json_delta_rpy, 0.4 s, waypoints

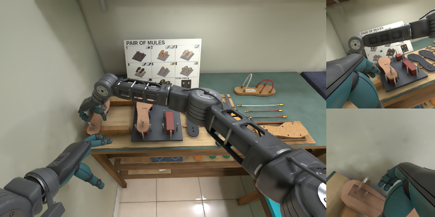R 725 -134 958, 2 2 -100, 76 65 3, 70, tips 15 4 124, 24 90 126, 6 90 126, -10 40 66. L 437 -51 1107, -14 -39 -91, -70 69 -18, 96, tips 15 12 123, 21 -106 124, 4 -106 125, -13 -107 122. Head -46 50. Camera 213 -56 1522, 44 -46 -77, -72 -69 0

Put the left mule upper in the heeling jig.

{"right": {"position": {"x": 0.2, "y": 0.0, "z": -11.7}, "rotation": {"roll": 0.0, "pitch": -0.1, "yaw": 0.0}, "thumb": {"thumb_x": 0.0, "thumb_y": -0.4, "thumb_z": 0.0}, "index": {"index_x": 0.1, "index_y": 0.6, "index_z": 0.0}, "middle": {"middle_x": 0.4, "middle_y": 0.2, "middle_z": -0.1}, "ring": {"ring_x": -0.1, "ring_y": 0.7, "ring_z": -0.6}}, "left": {"position": {"x": 0.2, "y": -0.2, "z": 0.1}}, "head": {"pan": 0.1, "tilt": 0.0}}
